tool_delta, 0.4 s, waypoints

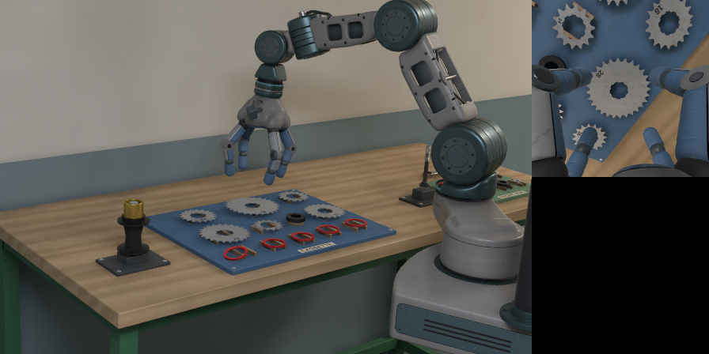R 5 513 1804, -10 99 -5, -47 -1 88, 99, tips 0 -59 157, 59 0 157, 0 59 157, -59 0 157. Base. Camera 605, 1 28 96, 100 -5 0

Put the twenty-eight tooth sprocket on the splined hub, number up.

R492507567501487497501t500500500i500500500r500500500 B500500500
